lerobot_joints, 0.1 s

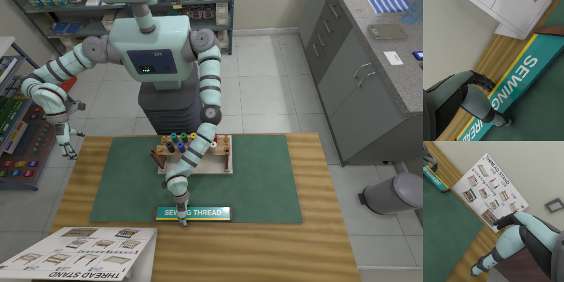R joints 45 72 -24 127 95 -107 89, 447 -271 267, 0 0 -100, 100 0 0, 81, tips 12 -11 103, 18 89 104, 3 90 106. L joints 69 20 -71 42 56 -61 65, 664 136 22, 0 17 -99, -100 0 0, 65, tips 13 -1 105, 18 -78 105, 4 -78 105. Torso joints 327. Base. Camera 783 292 913, -48 -5 -88, -1 100 -5
{"right_j1.pos": 45.2, "right_j2.pos": 72.1, "right_j3.pos": -23.7, "right_j4.pos": 126.6, "right_j5.pos": 95.2, "right_j6.pos": -107.4, "right_j7.pos": 88.6, "right_grip.pos": 100, "right_thumb_x.pos": 12.3, "right_thumb_y.pos": -10.8, "right_thumb_z.pos": 103.1, "right_index_x.pos": 17.7, "right_index_y.pos": 89.2, "right_index_z.pos": 104.2, "right_middle_x.pos": 3.4, "right_middle_y.pos": 89.6, "right_middle_z.pos": 105.5, "left_j1.pos": 69.4, "left_j2.pos": 19.5, "left_j3.pos": -70.7, "left_j4.pos": 41.6, "left_j5.pos": 56.2, "left_j6.pos": -60.7, "left_j7.pos": 65.0, "left_grip.pos": 80, "left_thumb_x.pos": 12.7, "left_thumb_y.pos": -0.5, "left_thumb_z.pos": 104.6, "left_index_x.pos": 17.9, "left_index_y.pos": -77.9, "left_index_z.pos": 104.9, "left_middle_x.pos": 3.6, "left_middle_y.pos": -78.0, "left_middle_z.pos": 105.3, "t1.pos": 327.2, "forward.pos": 0.0, "left.pos": 0.0, "turn_left.pos": 0.0}

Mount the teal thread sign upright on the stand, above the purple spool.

{"right_j1.pos": 45.2, "right_j2.pos": 72.1, "right_j3.pos": -23.7, "right_j4.pos": 126.6, "right_j5.pos": 95.2, "right_j6.pos": -107.4, "right_j7.pos": 88.6, "right_grip.pos": 100, "right_thumb_x.pos": 12.4, "right_thumb_y.pos": -10.8, "right_thumb_z.pos": 103.3, "right_index_x.pos": 17.8, "right_index_y.pos": 88.7, "right_index_z.pos": 104.3, "right_middle_x.pos": 3.4, "right_middle_y.pos": 89.5, "right_middle_z.pos": 105.7, "left_j1.pos": 69.3, "left_j2.pos": 19.6, "left_j3.pos": -70.7, "left_j4.pos": 41.8, "left_j5.pos": 56.2, "left_j6.pos": -60.9, "left_j7.pos": 65.2, "left_grip.pos": 68, "left_thumb_x.pos": 12.7, "left_thumb_y.pos": -4.0, "left_thumb_z.pos": 104.6, "left_index_x.pos": 17.9, "left_index_y.pos": -71.0, "left_index_z.pos": 105.0, "left_middle_x.pos": 3.6, "left_middle_y.pos": -72.8, "left_middle_z.pos": 105.3, "t1.pos": 327.2, "forward.pos": -0.1, "left.pos": 0.0, "turn_left.pos": 0.0}
